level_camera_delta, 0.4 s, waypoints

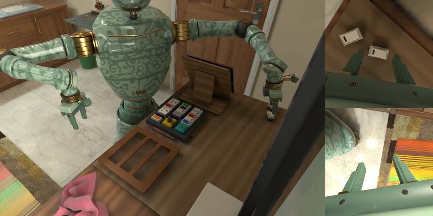R -355 629 674, 0 100 0, -27 0 -96, 57. L 519 654 792, 25 97 -5, -20 0 -98, 57. Base. Camera 740, -1 64 77, 100 1 0

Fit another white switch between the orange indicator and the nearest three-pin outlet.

R500500500 L501539499500502500500 B500500500
